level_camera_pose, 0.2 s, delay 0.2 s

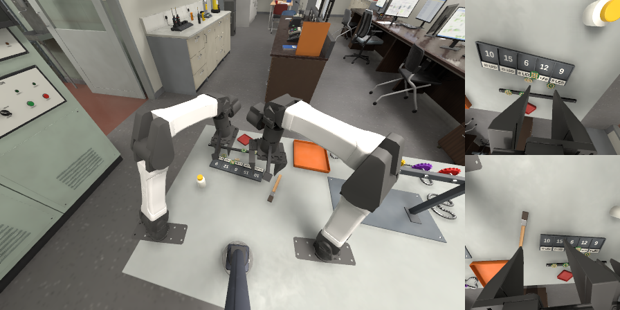R 116 476 329, -3 100 5, -100 -3 6, 75. L -39 524 470, 11 98 16, -94 5 33, 43. Camera 1442, 0 75 66, 100 0 0
R529619332497600505400497506075 L490631367511598516406505533043

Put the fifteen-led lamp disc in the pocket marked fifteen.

L501642380517596524410505543043
